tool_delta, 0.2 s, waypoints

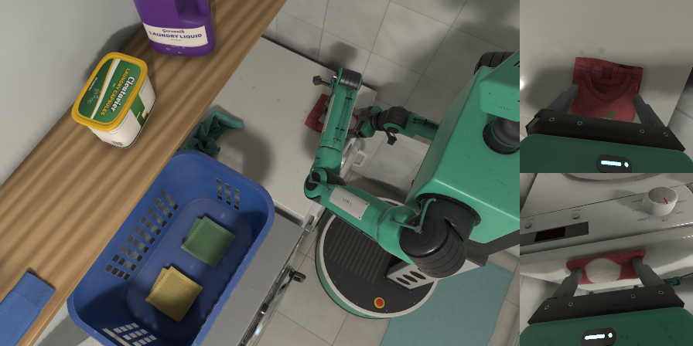R 316 1378 738, -57 75 34, -51 0 -86, 98. L 235 1342 783, -15 98 9, 50 -1 86, 105. Base. Camera 1403, -2 93 36, 100 2 0

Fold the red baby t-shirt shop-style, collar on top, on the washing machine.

R501500501500500500500 L493500498500499500500 B500500500
